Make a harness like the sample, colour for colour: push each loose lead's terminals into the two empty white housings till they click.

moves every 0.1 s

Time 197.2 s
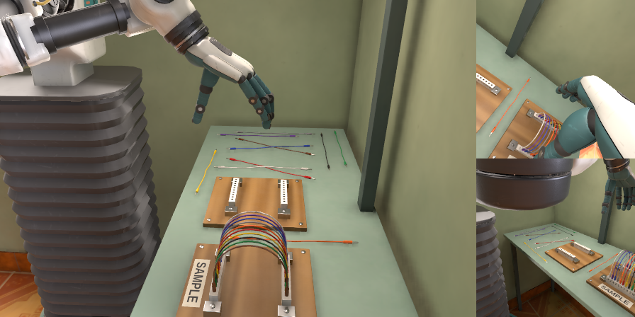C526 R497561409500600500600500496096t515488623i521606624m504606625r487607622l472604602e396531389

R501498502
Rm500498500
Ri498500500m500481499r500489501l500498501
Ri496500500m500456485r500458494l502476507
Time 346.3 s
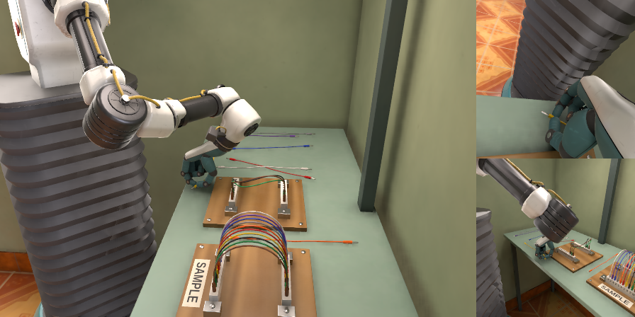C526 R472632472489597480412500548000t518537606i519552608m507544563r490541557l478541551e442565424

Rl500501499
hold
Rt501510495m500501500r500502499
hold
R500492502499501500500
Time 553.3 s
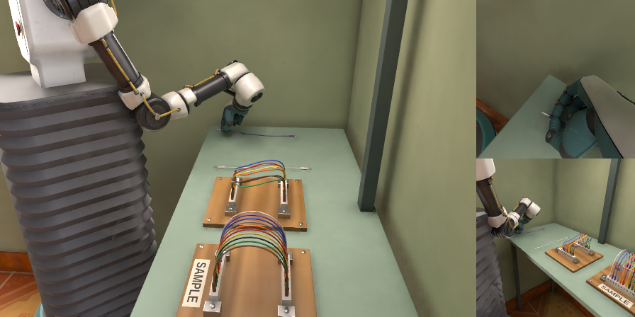C526 R486631566467594497490500600000t518537606i520552608m506544563r490541557l478541551e438591507

R509466502502505491500
R512461501503506488500
R515458499503508486500
R517458498504509485500
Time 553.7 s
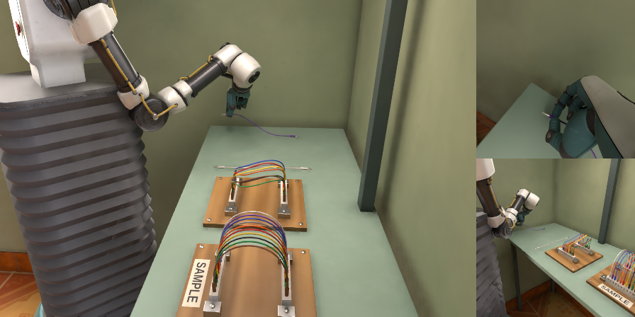C526 R492616567482598502498497600000t518537606i520552608m506545563r490543556l478542551e436591508

R519458498504511485500
R521458498505511485500t501512493i502488491
R524456498505512485500t502514491i503486489
R526456498505512485500t502514492
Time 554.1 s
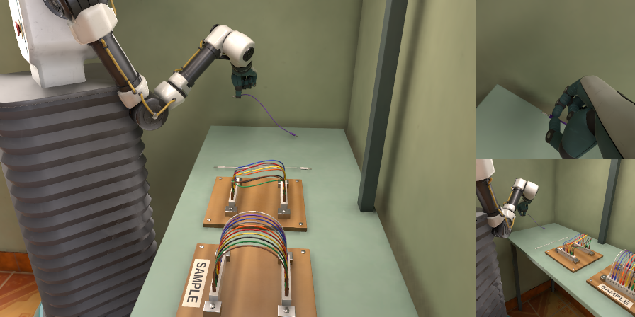C526 R502599566504599510513489599000t518537606i519552608m506545563r490543556l478542551e436591509

R528456497505512485500t501511493i502489491m500500499l500500499
R527457494505512486500t500509495i502490493
R527462488503513487500
R526469482501514487500t501510495
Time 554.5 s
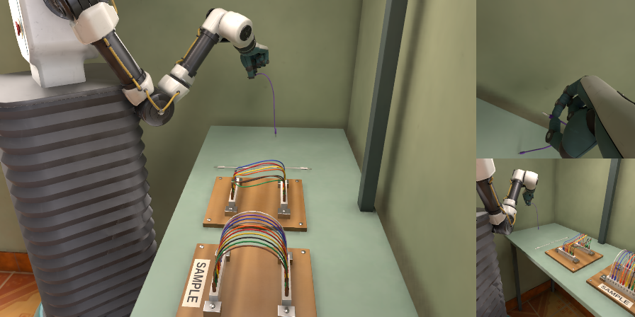C526 R514582563525596514527479594000t518537606i520552608m506545562r490543556l478542550e440589511

R525481473498514488500t501511494i502489492
R524489465495514489500t502513492i503487490m500500501l501500501
R523496458492515490500t501511494i502489492
R523498456491515490500t501510494
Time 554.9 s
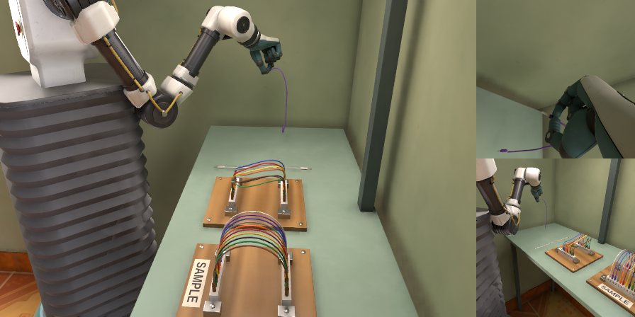C526 R525577549542591502542479588000t518537606i519552608m506545563r490543556l478542551e443590505

R523500455490514490500t501512493i503488491
R523500455489514491500t501515491i503486489
R523501454488514491500t502517490i504484488
R522500455488513491500t501515491i503486489
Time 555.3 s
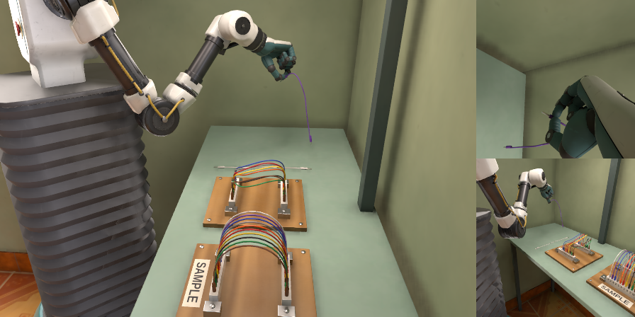C526 R536577529551584480557485581000t518537606i519552608m506545563r490543556l478542551e446591494

R522500455487512491500t502517490i504484487
R522499456486512491500t502516490m500500499
R523499456485511491500t502514492i503486489
R522501457485510491500
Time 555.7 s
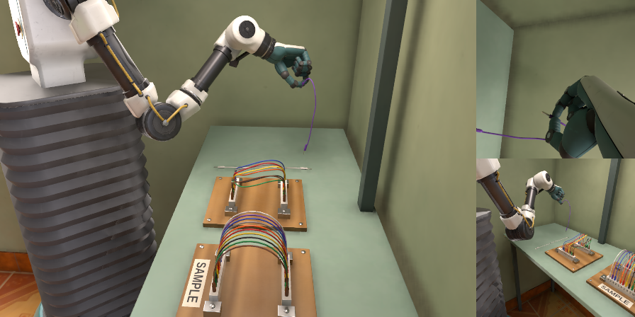C526 R546577510555571456568492573000t518537606i519552608m506545562r490543556l478542551e449590483

R521503458485509492500
R518506460485508493500
R511513466488507494500
R503522474491505495500
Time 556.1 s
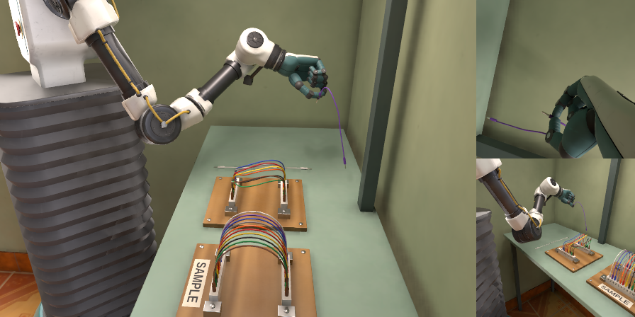C526 R553579494555557439575498566000t518537606i519552608m506545562r490543556l478542551e450589473

R492532482494504497500t501510494i502489492l500500499
R482538487496503499500t501509495i502490493
R471537488497503499500
R463533486498504499500
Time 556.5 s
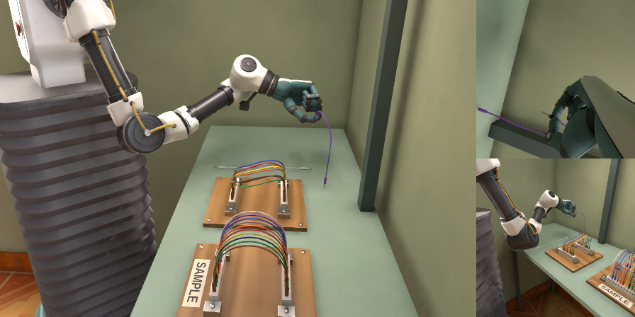C526 R548594486553549431579501561000t518537606i519552608m506545562r490543556l478542550e439592466

R456528483498506499500
R453523481498507499500t501511494i502489491m500500501l500500501
R450518480498507499500t501510495i502490492
R449513481498507498500t501512494i502488491
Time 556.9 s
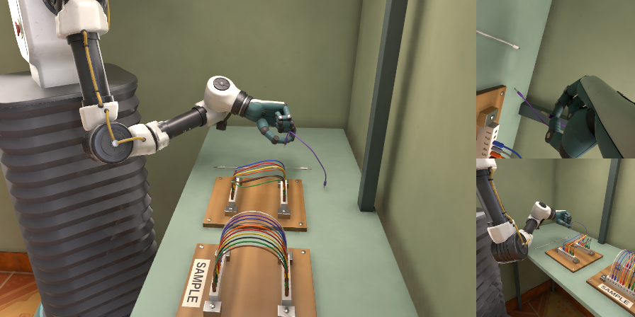C526 R529605478548547426584501554000t518537606i520552608m506545563r490543556l478542551e421594458

R448509484498506497500t502514492i503486489
R448506487498505497500t502517490i503484487
R449502490499504496500t502519488i504482485
R453500491498504496500t503521486i505481483
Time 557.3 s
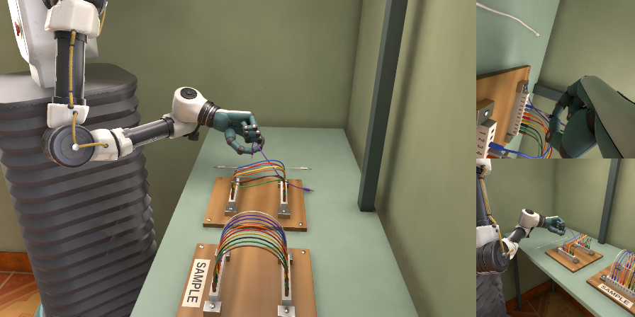C526 R507608472545543422587497548000t518537606i519552607m506545563r490543556l478542551e401592453

R464502492496502497500t503522485i505480482
R478507492493501497500
R493515491492499498500t502520487i505481484
R503520491492498499500t502516490i504484487m500501499r500500499l500500499
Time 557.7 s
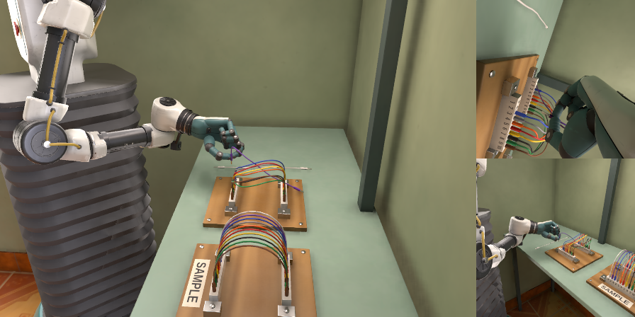C526 R497610468545535418588497547000t519537606i519552608m506545563r490543556l478542551e390588450

R507520492494498500500t501512493i503488490m500501498r500501498l500501499
R506517495496499500500t500509495i502490493r500501499
R503512498m500499500l501500500
R501507499r500499501
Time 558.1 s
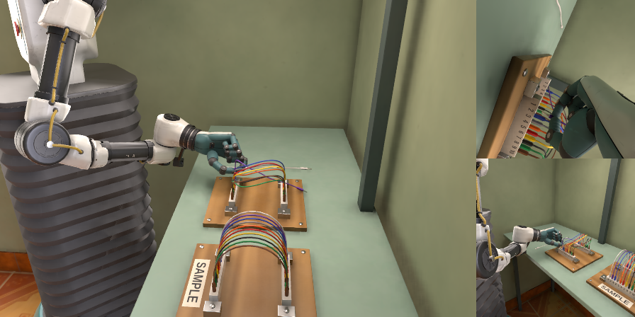C526 R499618465547529417587500549000t518537606i520552608m506546561r490544555l478543550e393588448

R500503500
hold
hold
hold
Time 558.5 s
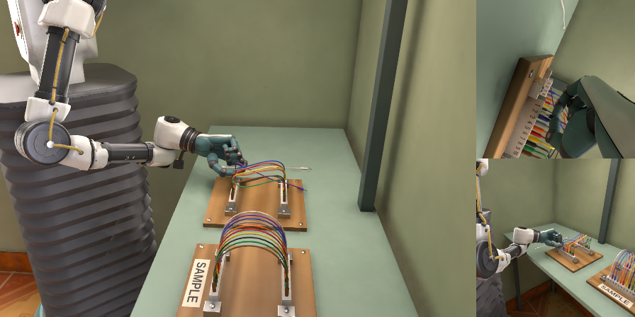C526 R499619465547529417587500549000t518537606i520552608m506545562r490543556l478542550e393588447

hold
hold
R501499502
hold
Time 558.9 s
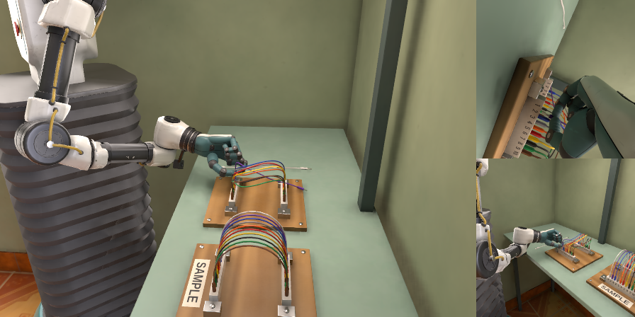C526 R499619465547530417587500549000t518537606i520552608m506545562r490543556l478542550e393588448

R501499502
hold
hold
hold
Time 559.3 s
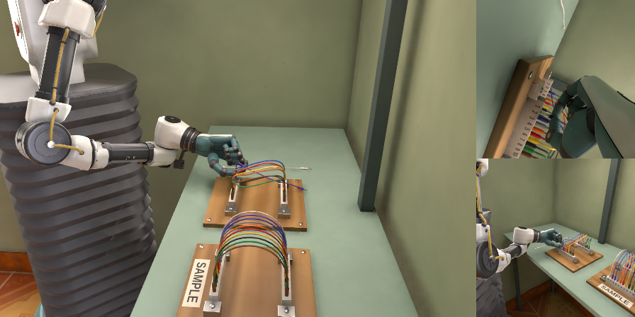C526 R499619465547530417587500549000t518537606i520552608m506545562r490543556l478542550e393588448

hold
hold
hold
hold
R500500501
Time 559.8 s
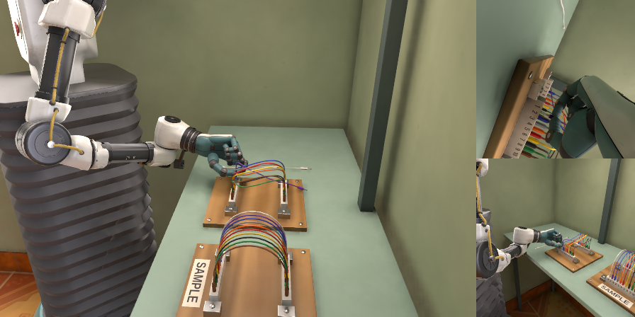C526 R499619465547530417587500549000t518537606i520552608m506545562r490543556l478542550e393588448

R500502501
R500503502
R500503502
Rt502511494i502489491m500500501l500500501
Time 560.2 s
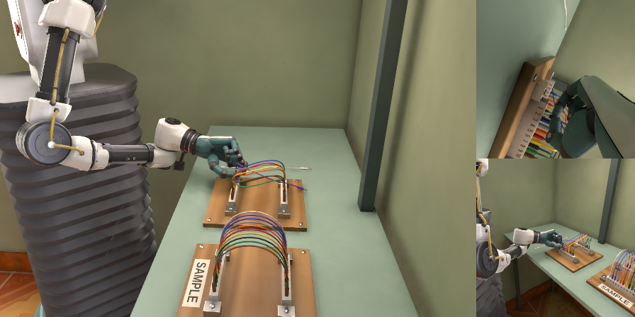C526 R499620465547530417587500549000t518537606i520552608m506545562r490543556l478542550e393588448

Rt502513493i502486489
Rt503515491i504485487
Rt503518489i504483485
Rt504520487i505481483
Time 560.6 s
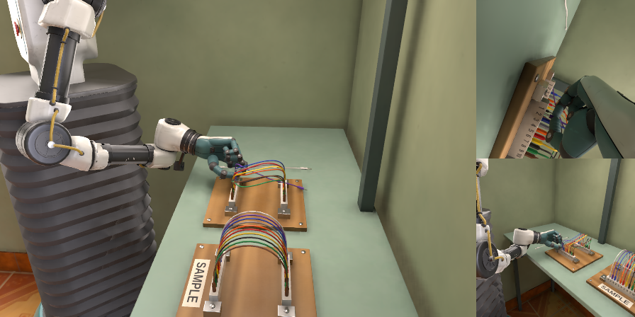C526 R499620465547530417587500549000t518537606i519552608m506545563r490543556l478542551e393588448

R501500502t503516491i504484487m500501498r499501499l500500499
R501502503502500501500t502511494i503488491r499501498
R500504503503500502500i503488490m500501499r500501499
R500504503503500502500t503514492i504486488m500500501
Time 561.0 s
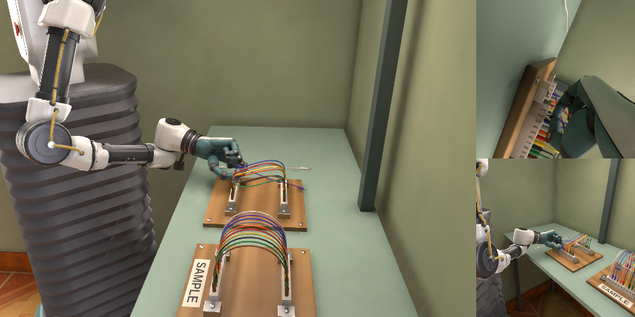C526 R499621465547532418587500549000t518537606i519552608m506546561r490544555l477542550e393588448

R500504502502500501500t503517490i504484486r500500501l501500501
Rt504519488i505482484
Rt504521486i505480482
Rt504522486i505479481
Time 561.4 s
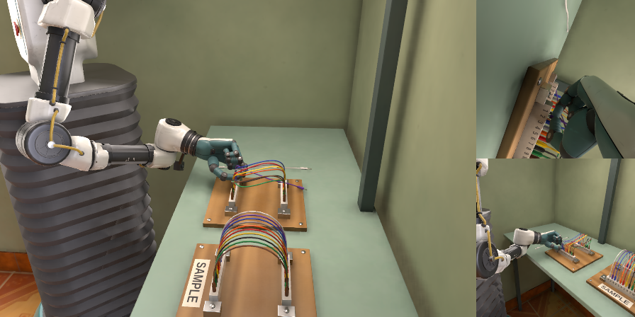C526 R499622465546533418587500549000t517537606i519552608m506546562r490544556l478542551e394588448

hold
hold
hold
R501499502t502512493i503488491
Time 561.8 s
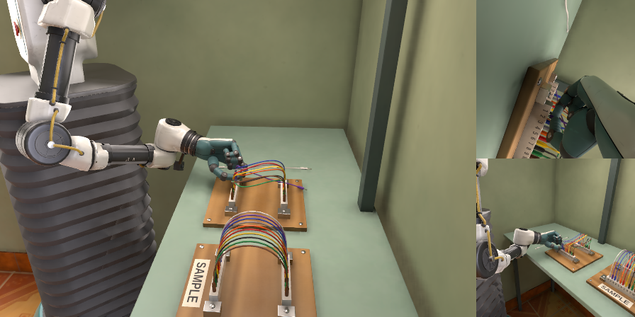C526 R499622465546533418587500549000t517537606i519552608m506546562r490544556l478542551e393588448

R501498502t500499500i500499500
R501497502t500498500i500502500
R501496502t500496500i500504500
R500492501501500500500t500494502i499510500m500499503r500499502l500499501
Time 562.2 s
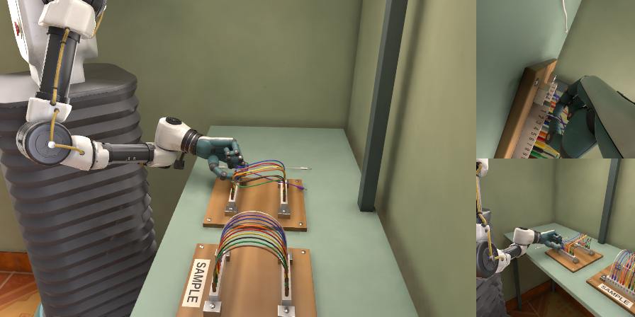C526 R500621466546534418587500549001t518534606i519555608m506546562r490544556l478542551e393588448

R500487500502500501500t500494502i499507500m500498507r500498505l501498505
R499486500t500499500m500498507r500499503l500499503
R499489500t500503499m500499507r500498505l501498505
R499494501m500500505r500500504l501499504
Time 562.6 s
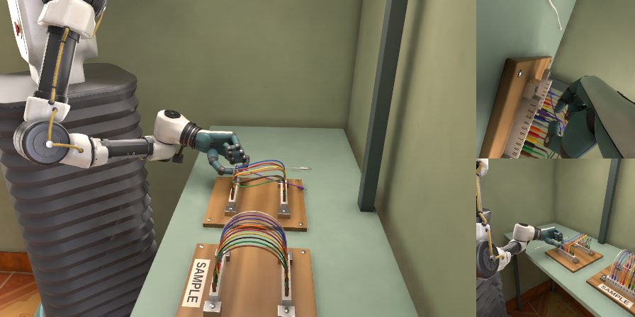C526 R499617465546536419587500549004t518532607i518561608m507543571r490541561l478540556e393587447

Rm500500502
Rm500500502r500500502
Rm500500502l500500502
Rr500499501
Rt500504500i501494500r500499502
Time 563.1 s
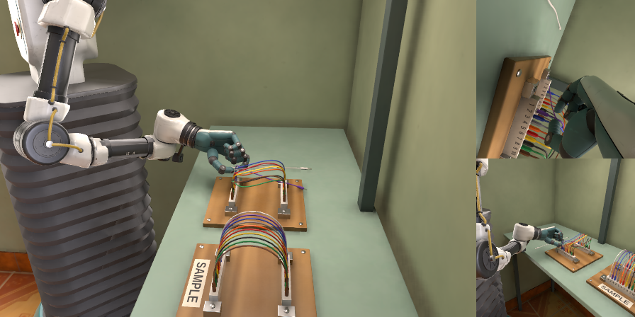C526 R499617465546536419587500549003t518534607i518561608m507543574r490541565l479539560e393587447

hold
Ri501494500
Rt500502500i500495499
Ri500496499
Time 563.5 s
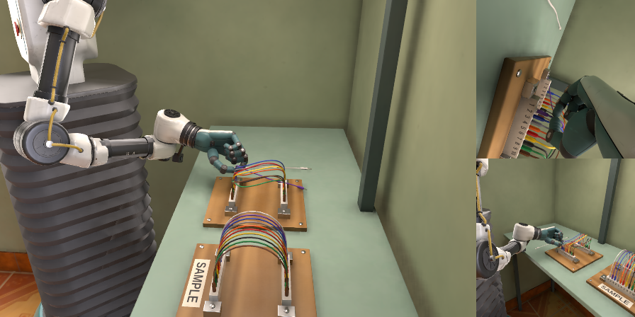C526 R499617465546536419587500549000t518538607i519553608m507543574r490540566l479539560e393588447

Rt500502500
R500498501t500504500i501495499
Rt500505500
R501499501t500505499
R501501501t500506496i501494496l500500499
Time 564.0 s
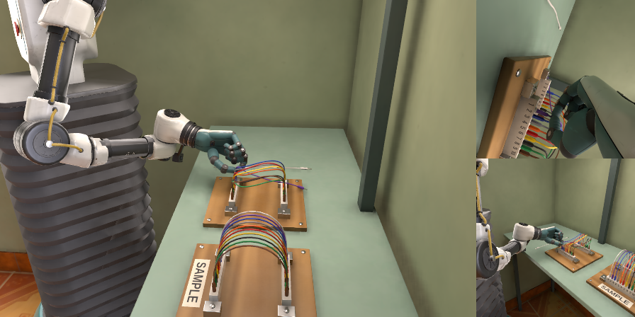C526 R499617465546536419587500549000t518539608i519552609m507543574r490540566l479539560e393587447

R501503500t502516489i503485489m500500497r500500497l500500497
R500505500t504524482i505479481l501500497
R500506500t504525480i506477480m500500497r500500497
R500508500m500500497r500500497l501501498
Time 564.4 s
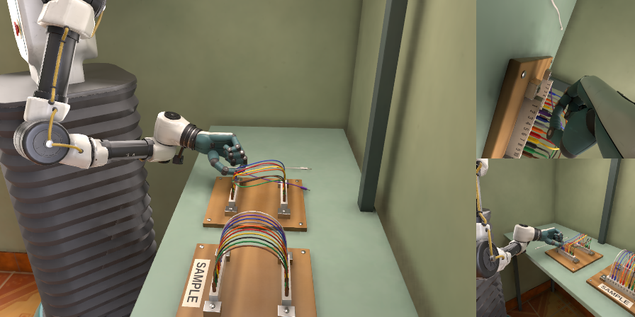C526 R499619465546535419587500549000t518541607i519550608m507543571r490540563l479539557e393587447

R500508499m500500497l501500498
R500508499t504525480m500500497r500500497l500500498
R499508499t503523482i505479482m500500497r500500497l500500498
R499509499t503521485i505481485m500500497l500500498
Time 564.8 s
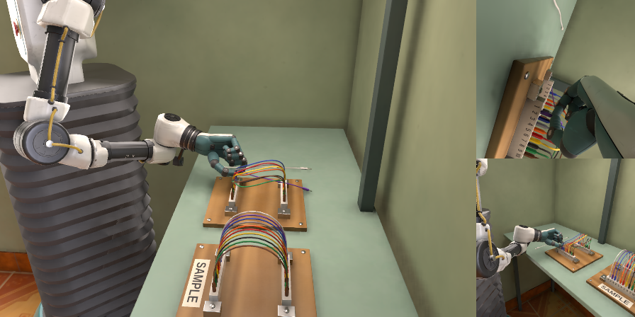C526 R499619465547535419587499550000t518541607i519551608m507543567r490540559l479540554e394587446

R500510499t503518487i504484487m500500497r500501498l500501498
Rt502515490i503486490m500501498
Rt502512492i503489492m500501500r499502500l500501500
Rt501509494i502491494m500500502r500501501l500500501
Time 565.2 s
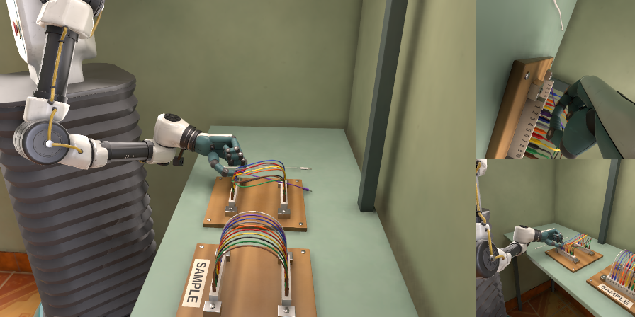C526 R499619465547535419587499550000t518540607i519551608m507544565r490542558l478541553e394588446

Rt500506496i501494496m500500503r500500502l500500502
R499508499t500505497i501495497
R499504500t500502498i500499498m499500502r500500502l500500502
R499498500t500496499i499506499m499500502r500498503l500500502
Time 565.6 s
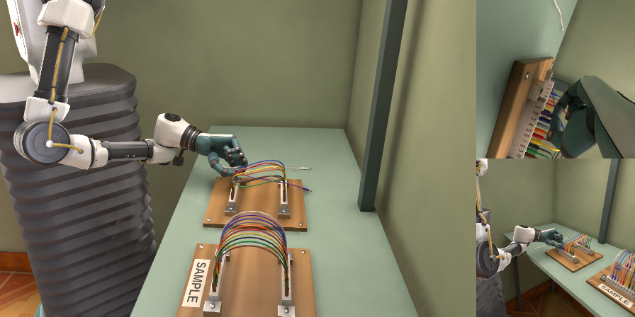C526 R499619465547536419587499550000t517539607i519552608m507544568r490541560l478541555e394588446

R500495501t500492500i498511500m500500502r500498504l501498505
R499493503t501491501i499512501m500500502l501498503
R496490509i499507501m500500502r500500502l501499503
R494488515t500498500m500500502r500500502l500500501
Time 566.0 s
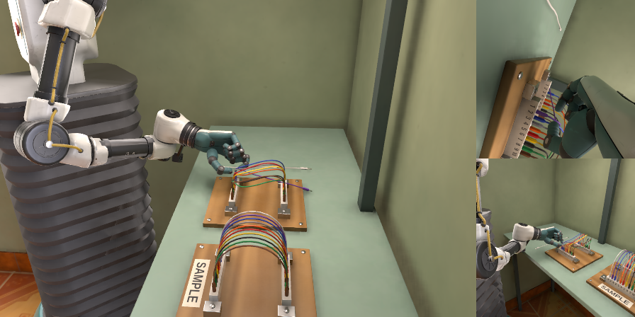C526 R498617467546536419587500549008t518530607i518564608m506544571r490539565l479539559e393588448

R496486519501502500500m500500504r500501501
R501486519502505499500r500501501
R513490514504509499500
R524496509505512499500
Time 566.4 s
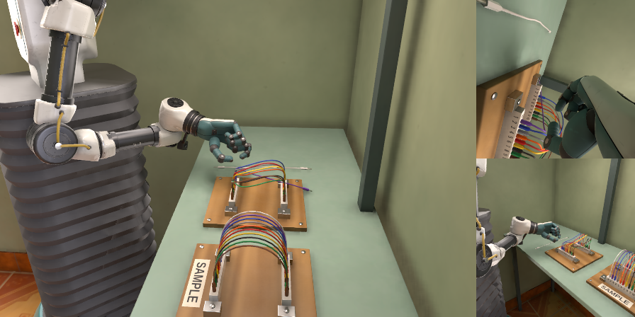C526 R500613473539539417591497541008t517530606i518564608m506544574r490540566l479539559e393592459

R533501504506515499500
R538504501506517499500
R539505499506518500500
R538506498506518501500
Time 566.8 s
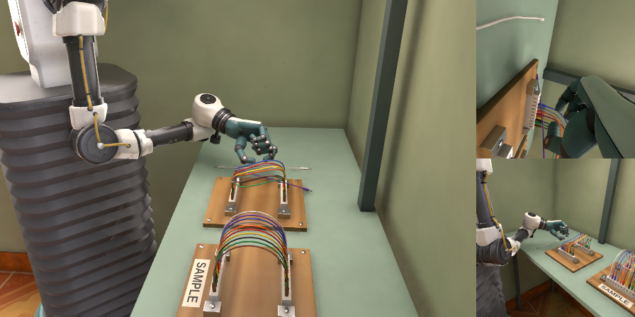C526 R515615472518546413598494518008t517530606i518564608m506544574r490540566l479539559e413597468

R535506497507518502500
R533504497506518502500
R531500496506518503500
R528497496506518503500
